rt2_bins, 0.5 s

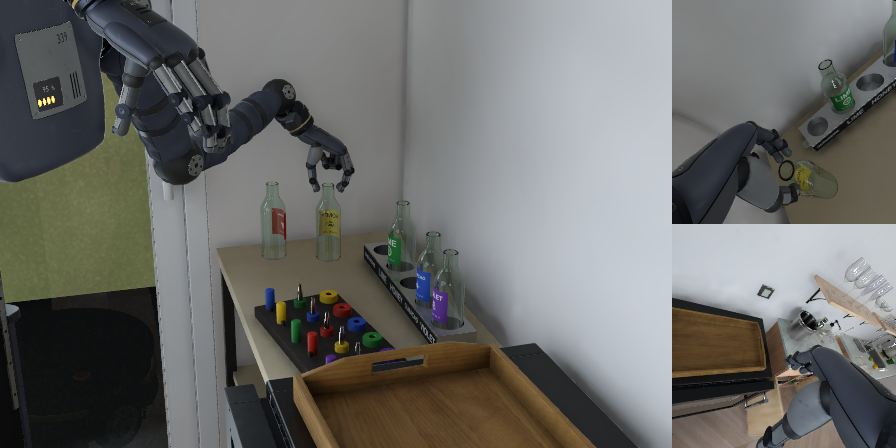R 456 -255 565, 0 0 -100, 100 0 0, 96, tips 15 -12 123, 21 106 124, 4 106 125, -13 107 122, -28 104 102. L 247 718 170, -1 -1 -100, -86 -50 1, 35, tips 15 -21 125, 24 -72 126, 6 -72 126, -10 -40 66, -21 -39 60. Base. Camera 939 -1048 819, -33 87 -36, 93 36 0

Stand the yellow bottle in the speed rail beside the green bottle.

0 128 128 128 128 128 128 0 128 128 128 128 128 128 128 128 128 128 128 128 128 128 128 128 128 123 128 128 128 235 128 122 128 128 135 128 128 135 128 128 128 128 128 128 128 128 128 128
